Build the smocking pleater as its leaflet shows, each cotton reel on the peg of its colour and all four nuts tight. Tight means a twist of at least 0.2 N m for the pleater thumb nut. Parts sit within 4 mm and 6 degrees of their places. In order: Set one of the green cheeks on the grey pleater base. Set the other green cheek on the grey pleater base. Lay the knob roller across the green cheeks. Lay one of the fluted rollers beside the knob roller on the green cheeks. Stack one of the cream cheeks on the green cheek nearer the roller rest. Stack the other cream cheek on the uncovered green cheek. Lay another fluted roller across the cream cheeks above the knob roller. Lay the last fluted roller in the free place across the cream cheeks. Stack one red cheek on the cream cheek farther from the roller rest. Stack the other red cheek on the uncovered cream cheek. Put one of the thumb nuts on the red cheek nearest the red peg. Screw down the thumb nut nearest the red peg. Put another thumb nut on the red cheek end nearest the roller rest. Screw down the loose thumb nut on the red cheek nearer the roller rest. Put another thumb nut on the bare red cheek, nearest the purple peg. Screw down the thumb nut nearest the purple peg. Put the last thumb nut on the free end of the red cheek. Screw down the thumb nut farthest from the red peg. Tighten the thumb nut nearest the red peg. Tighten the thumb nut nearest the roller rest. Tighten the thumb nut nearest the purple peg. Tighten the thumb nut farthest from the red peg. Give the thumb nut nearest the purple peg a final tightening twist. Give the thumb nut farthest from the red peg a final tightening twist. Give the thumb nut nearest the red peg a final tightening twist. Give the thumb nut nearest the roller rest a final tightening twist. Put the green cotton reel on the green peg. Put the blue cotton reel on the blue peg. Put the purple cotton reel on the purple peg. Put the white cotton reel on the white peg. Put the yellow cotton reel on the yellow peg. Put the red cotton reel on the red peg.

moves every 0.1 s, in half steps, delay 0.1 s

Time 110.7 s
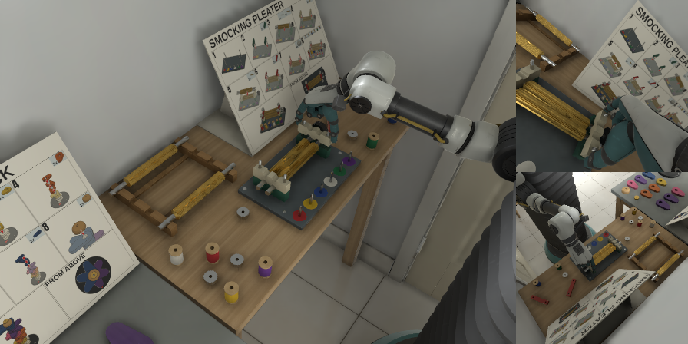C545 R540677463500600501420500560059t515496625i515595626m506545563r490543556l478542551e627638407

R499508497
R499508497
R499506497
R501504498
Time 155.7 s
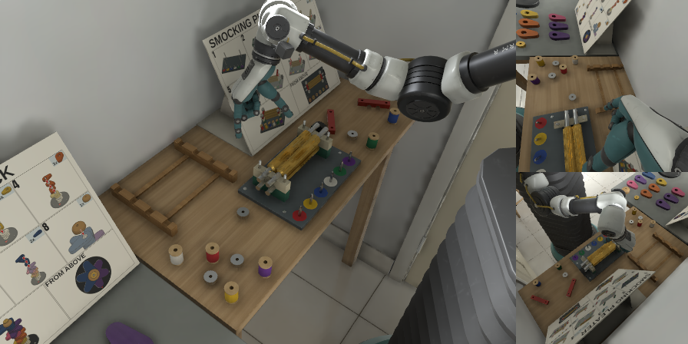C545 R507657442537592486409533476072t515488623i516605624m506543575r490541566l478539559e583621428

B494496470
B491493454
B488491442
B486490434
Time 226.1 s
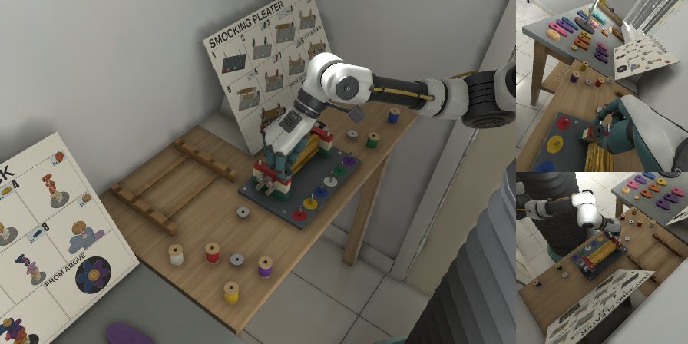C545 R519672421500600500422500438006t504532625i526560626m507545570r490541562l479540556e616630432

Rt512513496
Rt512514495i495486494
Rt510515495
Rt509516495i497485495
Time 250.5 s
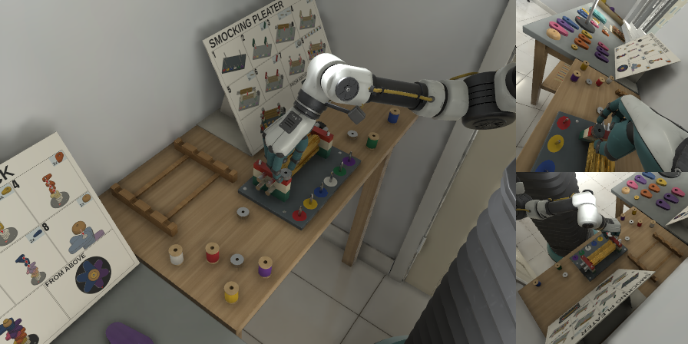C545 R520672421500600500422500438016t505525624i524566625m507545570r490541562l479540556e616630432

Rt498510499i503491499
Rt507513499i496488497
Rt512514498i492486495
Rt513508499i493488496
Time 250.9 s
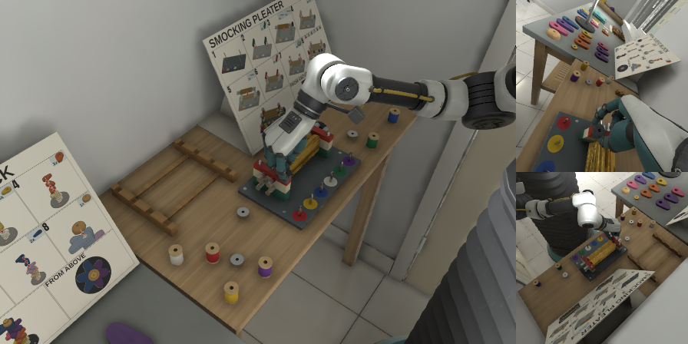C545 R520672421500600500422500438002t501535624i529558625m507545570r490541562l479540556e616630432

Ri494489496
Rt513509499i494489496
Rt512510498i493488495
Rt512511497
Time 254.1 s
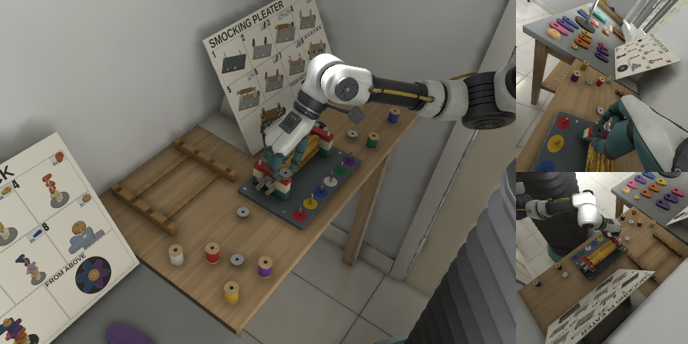C545 R520672421500600500422500438016t514525624i515566625m507545570r490541562l479540556e616630432

Rt488503500i512497500
Rt485507500i513493500
Rt490508500i509492500
Rt499510499i501491498
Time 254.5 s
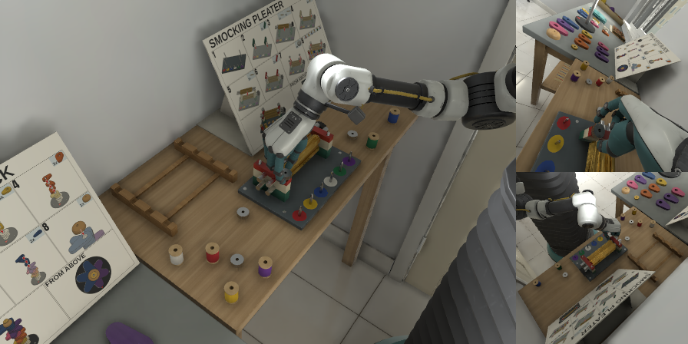C545 R520672421500600500422500438011t500528625i529563626m507545570r490541562l479540556e616630432

Rt508513499i494487497
Rt512514498i492485495
Rt513508499i493489496
hold
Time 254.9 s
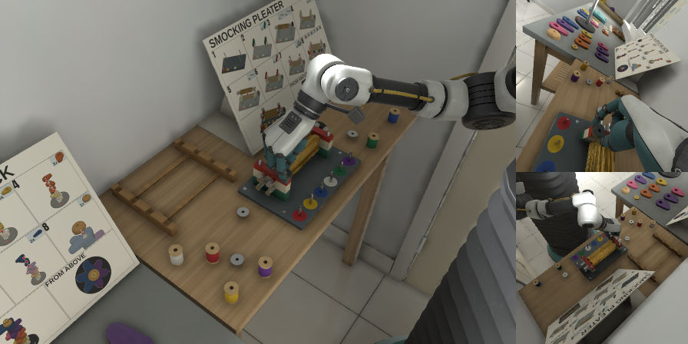C545 R520672421500600500422500438001t500535624i529557625m507545570r490541562l479540556e616630432

Rt513508499
Rt512510498i494489495
Rt512511497i494488495
Rt512511497
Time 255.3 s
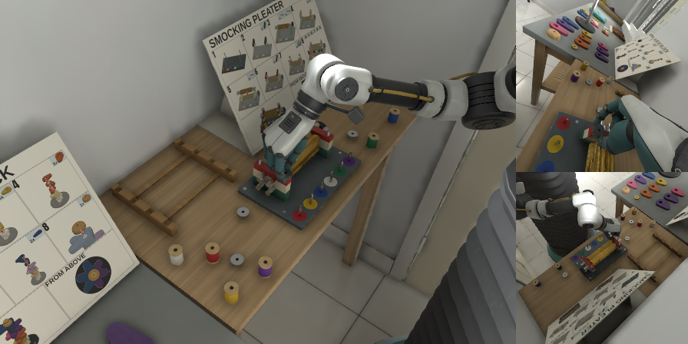C545 R519672421500600500422500438006t504532625i525560626m507545570r490541562l479540556e616630432

Rt512512497i495487495
hold
Rt511514496
Rt502499499i500501499
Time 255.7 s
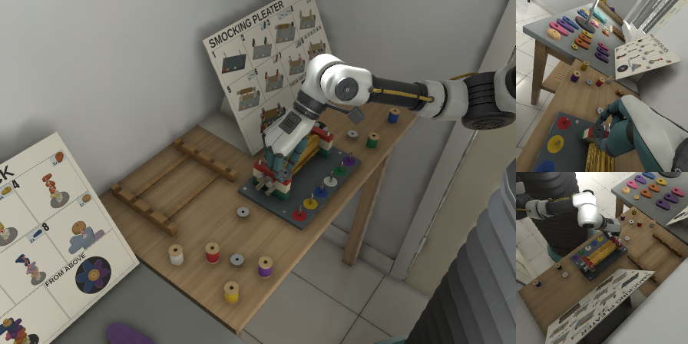C545 R519672421500600500422500437009t507529625i521562626m507545570r490541562l479540556e616630432

Rt500496499i501504499
Ri501504500
Rt497498500i503501500
Rt493502500i506498500
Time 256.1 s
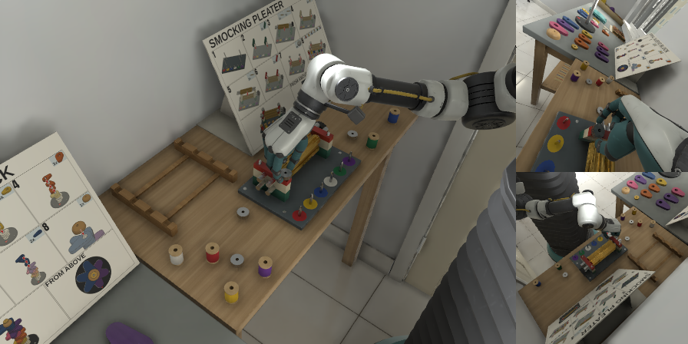C545 R520672421500600500422500438015t507526624i522566625m507545570r490541562l479540556e616630432

Rt491505501i508495500
Rt492506500i507494500
Rt499508500i502493499
Rt507511499i496489497
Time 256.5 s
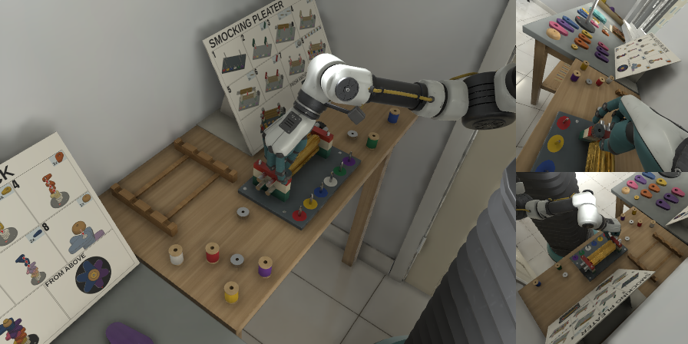C545 R520672421500600500422500438008t497530624i531561625m507545570r490541562l479540556e616630432

Rt512514499i492486496
Rt514509499
Ri494489496
hold
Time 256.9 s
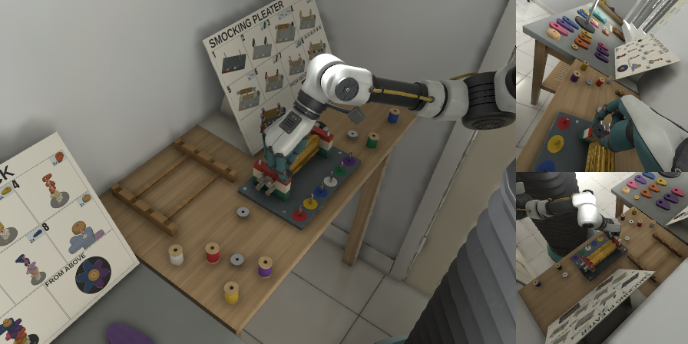C545 R520672421500600500422500438002t501534624i529558626m507545570r490541562l479540556e616630432

Ri494489496
hold
Rt512509499
hold
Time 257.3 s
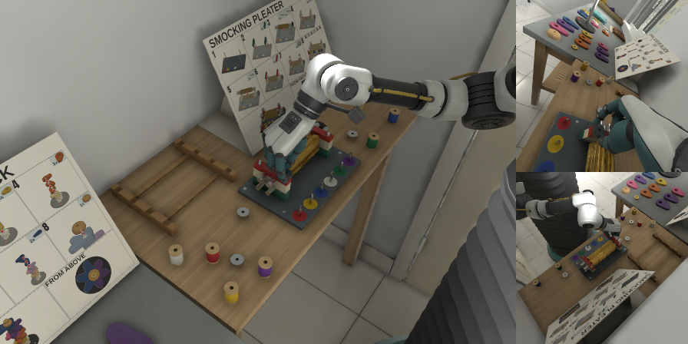C545 R519672421500600500422500437004t502533624i527559626m507545570r490541562l479540556e616630432

Ri495488495
hold
Rt509513497i495486494
Rt505508499i498491497
Rt499500500i503499499
Rt497496500i504502499
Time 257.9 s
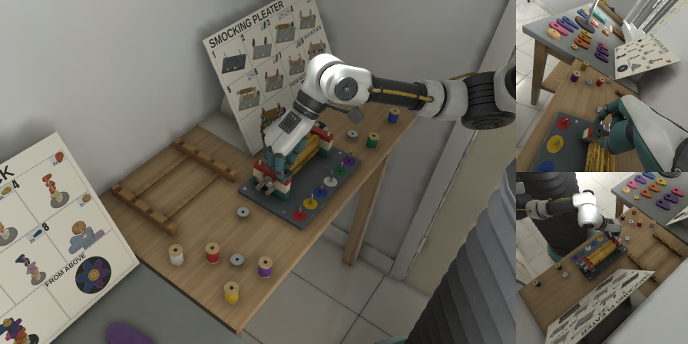C545 R519672421500600500422500438004t502533624i527560626m507545570r490541562l479540556e616630432

Rt499494500i500504499
Rt505492500i494506500
Rt511493500i489506500
Rt513495500i489504500
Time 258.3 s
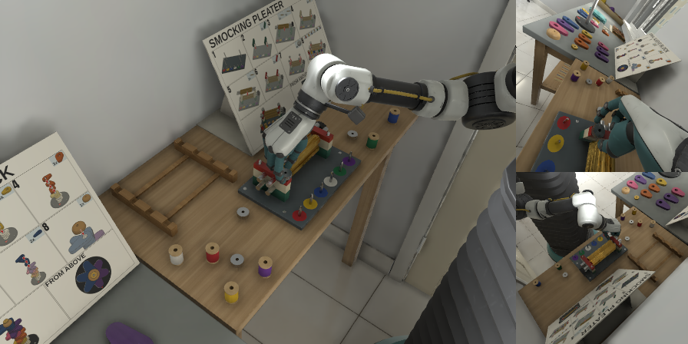C545 R520672421500600500422500438013t503527624i525565625m507545570r490541562l479540556e616630432

Rt499501500i501500500
Rt503501500i498502500m500499503r500500502l500500501
Rt504500500i497502500m500499504r500498504l500498503
Rt506497500i495503500m500499504
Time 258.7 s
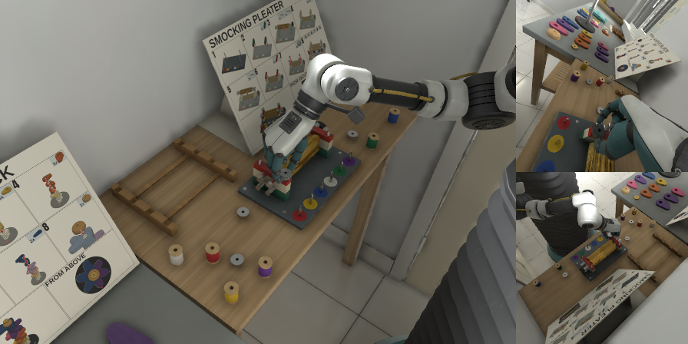C545 R520672421500600500422500438016t510525624i520568625m507545571r490541563l479540557e616630432

Rt503496500i497504500r500500502l500500502
Rr500500501
hold
Rl500500501
hold
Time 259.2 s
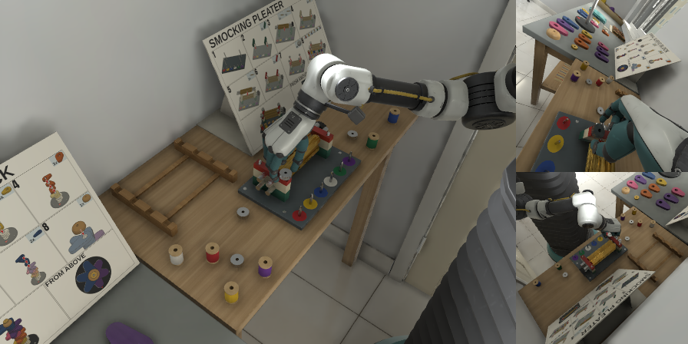C545 R520672421500600500422500438022t515521624i515572625m507544574r490540566l479539560e616630432

hold
R502478499t500499500i500501500
R498462494
R486460471
R470476443
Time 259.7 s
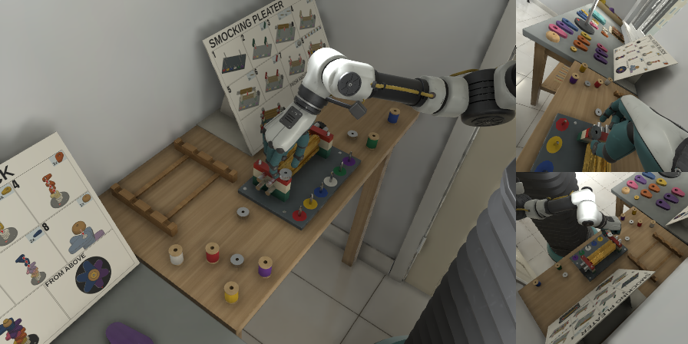C545 R519668420500600500422500438023t515521624i515573625m507544574r490540566l478539560e616629433

R456496416
R447514400
R443526393
R445530394
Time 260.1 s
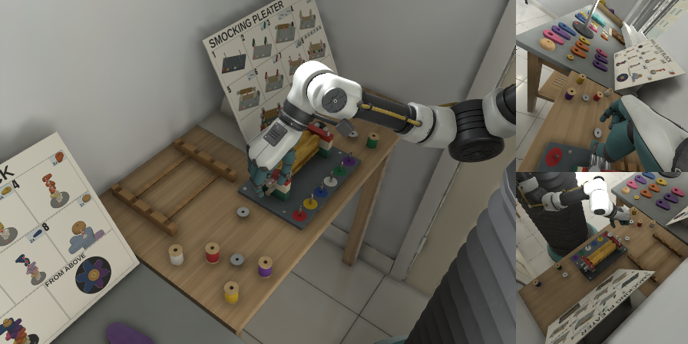C545 R510668404500600500422500438023t515521624i515573625m507544574r490540566l478539560e606636416

R445532399
R450532405
R461528424
R474524445500500503500
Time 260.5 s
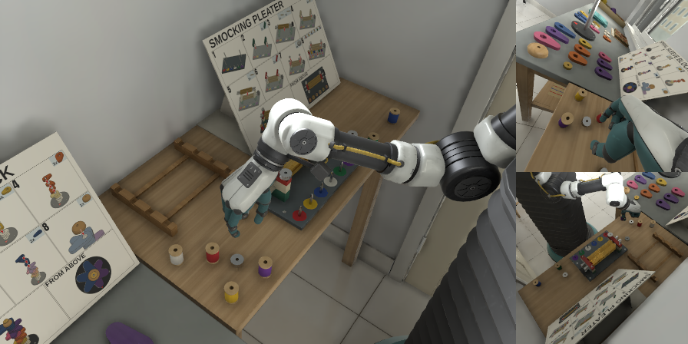C545 R499675384501600500422501438023t515521624i515573625m507544574r490540566l478539560e595637393

R485518469
R494512485
R498506494
hold
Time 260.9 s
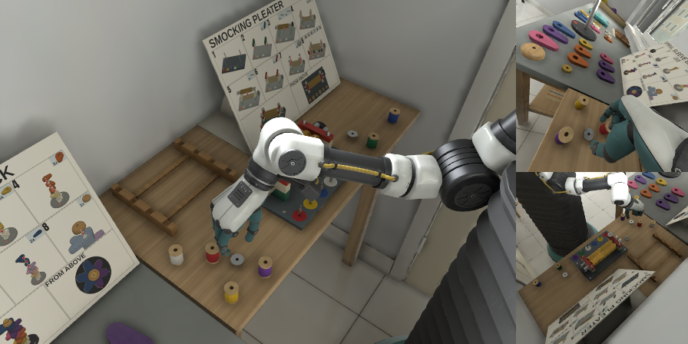C545 R496679379500600500422500438023t515521624i515573625m507544574r490540566l478539560e592635386

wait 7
R504496499
hold
hold
hold
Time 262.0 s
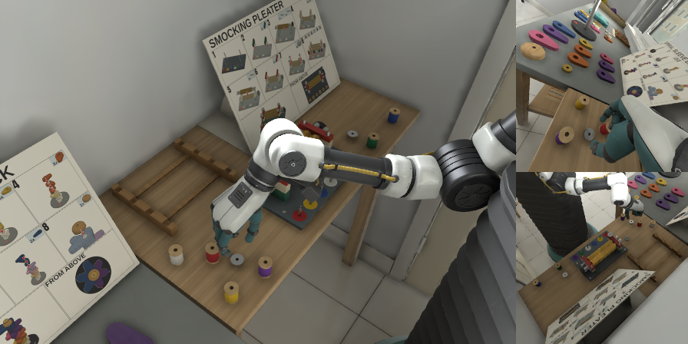C545 R496680379500600500422499438023t515521624i515573625m507544574r490540566l478539560e592635386

R500512500
R501528502
R503544500
R503548500
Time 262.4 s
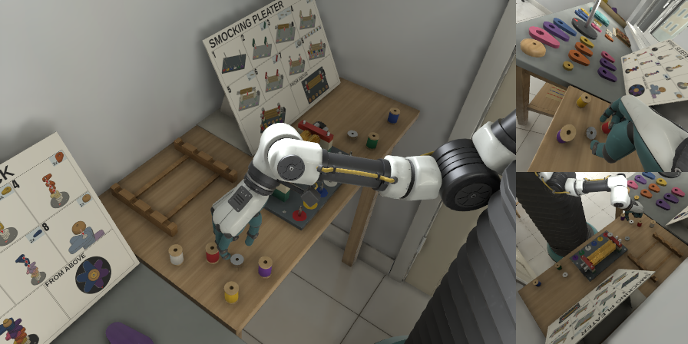C545 R496683379500600500422499438023t515521624i515573625m507544574r490540566l478539560e592635386

R502542499
R502526499
R500510497
hold
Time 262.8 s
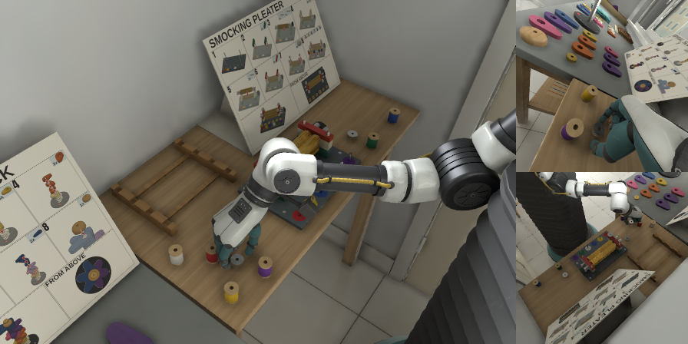C545 R496691379500600500422500438023t515521624i515573625m507544574r490540566l478539560e592635386

hold
Rt501505500i500496500
hold
R502498499t500504500i500496500
Rt500503500i500496500
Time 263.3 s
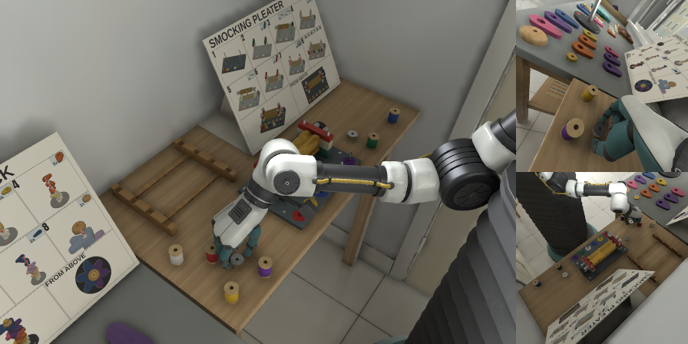C545 R496692379500600500422499438018t515524624i515571625m507544574r490540566l478539560e592635386

Rt500503500i500496500
Rt500503500i500496500
Rt500504500i500496500
Rt500501500i500498500
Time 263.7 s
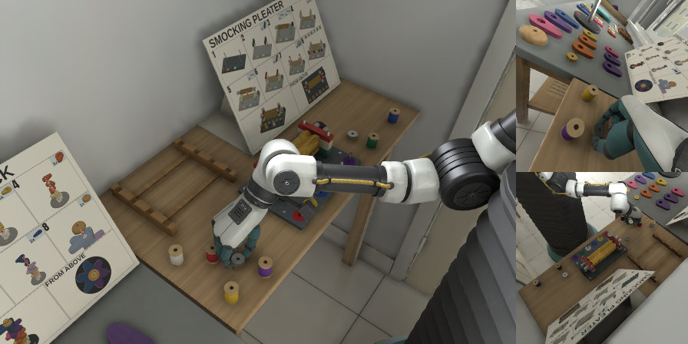C545 R496692379500600500422499438013t515527624i515567625m507544574r490540566l478539560e592635386

Rt500508498i501492498m500500498r500501498l501500498
Rt501514496i502486496m500500497r500500497
Rt501516495i502484495m500500497l501500497
Rt501517495i502483495m500500497r500500497
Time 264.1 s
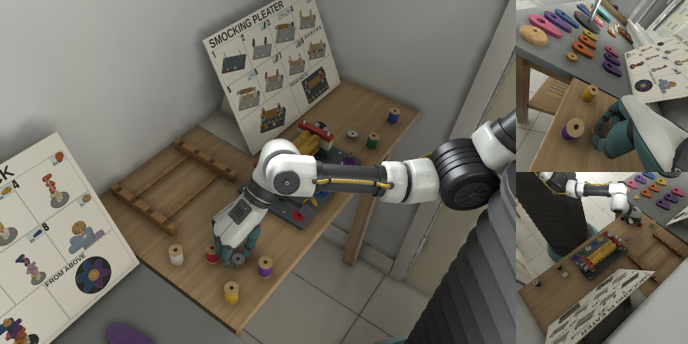C545 R496692379500600500422499438011t515529624i515565625m507544572r490540565l479539558e592635386

Rm500500497r500500497l500500497
Rm500500497r500500497
Rm500500497r500500497l500500498
Rm500500497r500500497l500501498
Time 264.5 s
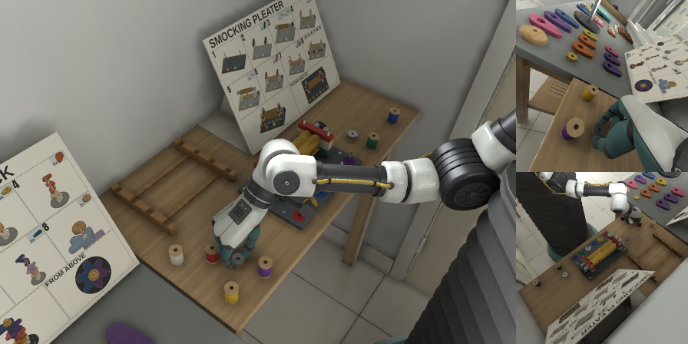C545 R496692379500600500422499438010t515529624i515565625m507544569r491540561l479539555e592635386

R502488499
R501474502m500500497r499501498l500501498
R496456515500506500500
R489440533500516500500
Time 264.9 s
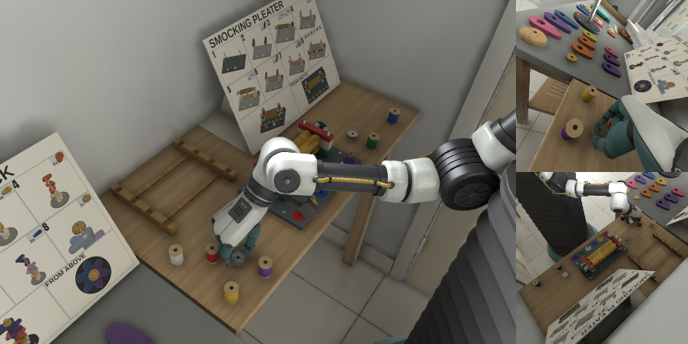C545 R496690380500600500422499438010t515529624i515565625m507544565r490540558l479540553e592635387

R482432550500522500500m500501498r500501499l500501499
R479432560500526500500
R481444556500524500500
R486456545500520500500r500501499l500500499
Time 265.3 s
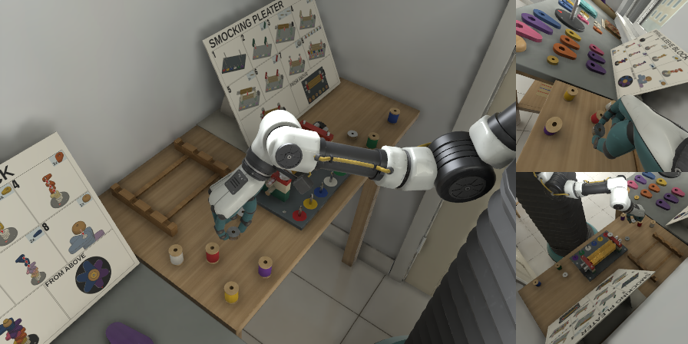C545 R493678388500600499414499448011t515529624i515565625m507545563r490541557l478541552e591635391

R491468532502514499500
R494476522502510499500
R496486511500506500500
R501492504
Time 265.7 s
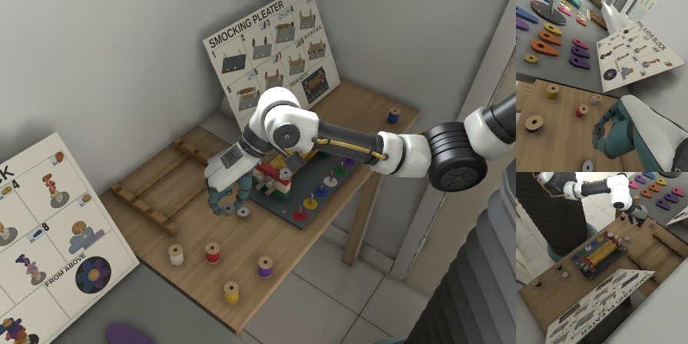C545 R491672396500600500409500458011t515529624i515565625m507545562r490542556l478541551e589633395

hold
hold
hold
B497502495
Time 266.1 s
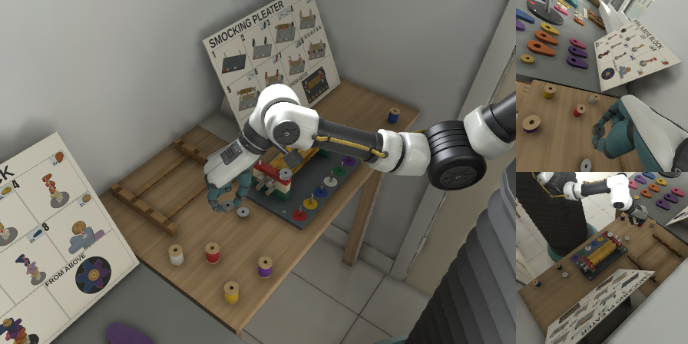C545 R491671397500600499409500459011t515529624i515565625m507545562r490542556l478541551e589633396

B488507481
R503494498 B478514464
R509490495501500502500 B472519454
B473518457
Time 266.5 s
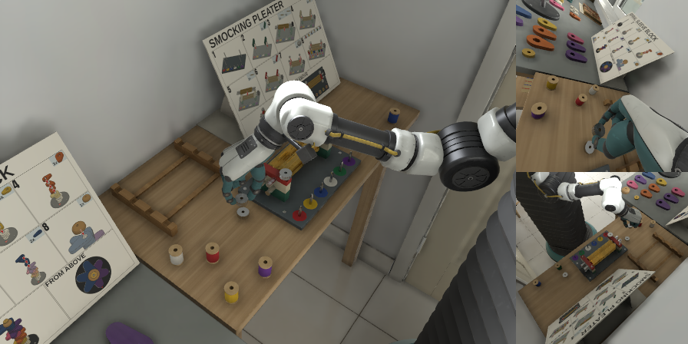C545 R500672404500600499406500466011t515529624i515565625m507545562r490542556l478541551e597634395

B481512471
hold
hold
hold
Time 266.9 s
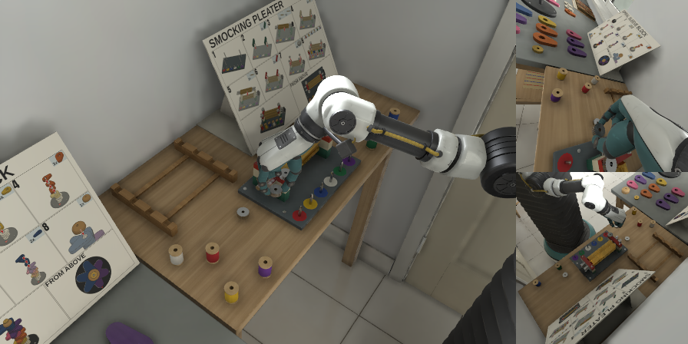C545 R514670407499600500404499473011t515529624i515565625m507545562r490542556l478541551e610633393

hold
hold
hold
hold
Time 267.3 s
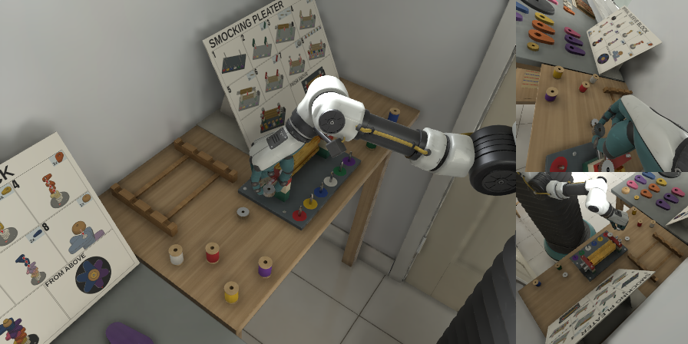C545 R511671408500600500404500473011t515529624i515565625m507545562r490542556l478541551e609633393

hold
hold
Rt500516495r500501500
hold
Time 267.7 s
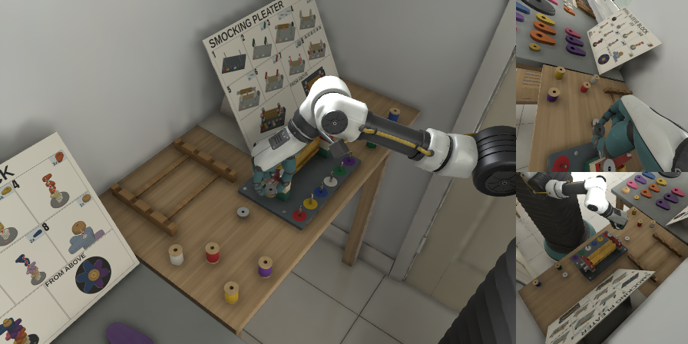C545 R512671408500600500404500473011t515529624i515565625m507545562r490542556l478541551e609633393

R501490501500502500500
R500478511500506500500
R494466531500514500500
R487464561500526500500
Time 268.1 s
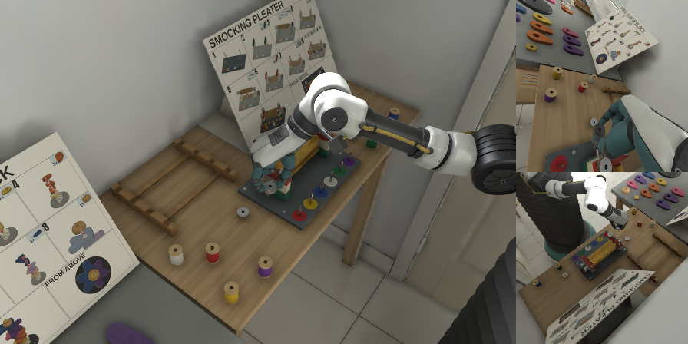C545 R511669410500600500403500475011t514529624i515565625m507545562r490543556l478541551e609633394

R481468583500536500500
R479478593501540499500
R481486586503536500500
R487498566501528501500
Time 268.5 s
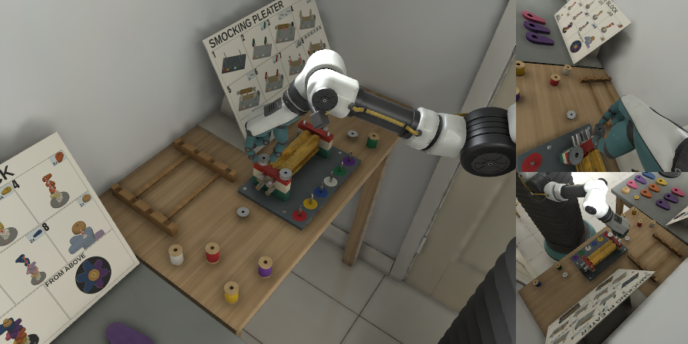C545 R507664426500600500400500499011t514529624i515565625m507545562r490543556l478541551e606629401

R491504545501520501500
R496510521
R499508507500504500500
hold
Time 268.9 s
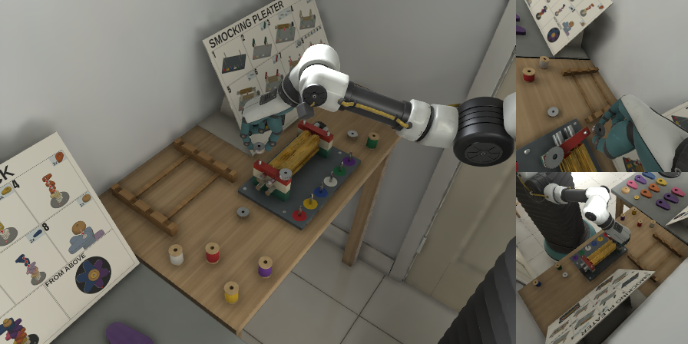C545 R505666435500600500401500510011t514529624i515565625m507545562r490543556l478541551e603627404

hold
hold
R503496497
hold
hold
R501496496
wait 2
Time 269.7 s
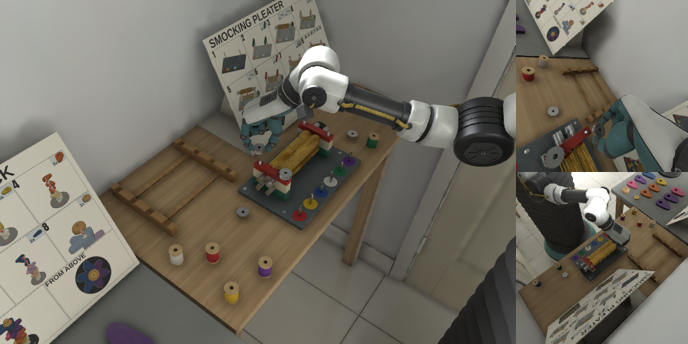C545 R506667435500600499401500511011t514529624i515565625m507545562r490543556l478541551e603627404

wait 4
R503496497
R504498493
R504500490
R503502489
R504502490
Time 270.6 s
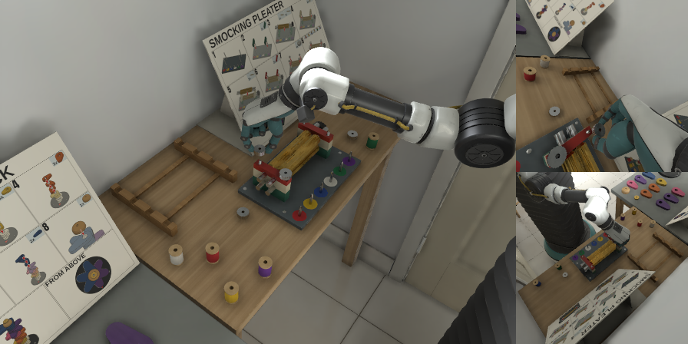C545 R506667434500600500401500511011t514529624i515565625m507545562r490543556l478541551e604627404

R504502490
R504502490t502516496
R503502489
R503504492
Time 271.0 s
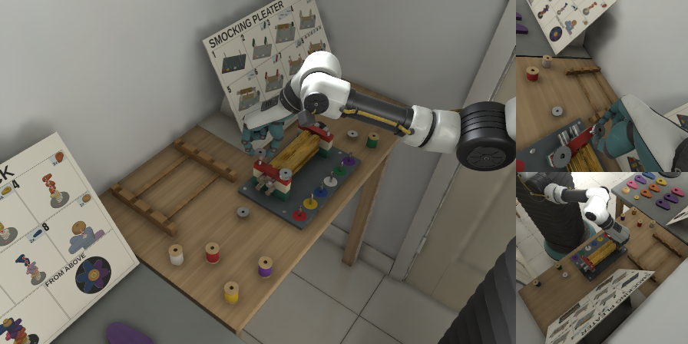C545 R506668432500600500401500511011t514529624i515565625m507545562r490543556l478541551e604628403

R503506494
R503508497
R503508497
R501506499
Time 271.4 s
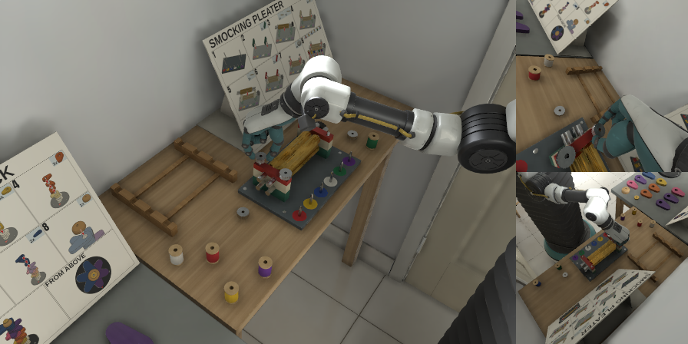C545 R507670431500600499401500511011t515529624i515565625m507545562r490543556l478541551e605629402

hold
hold
Rt501514496i502487496m500500501
Rt500501499i500499499m500500502r500500502l500500501
Rt500495500i500505500r500499502l500499502
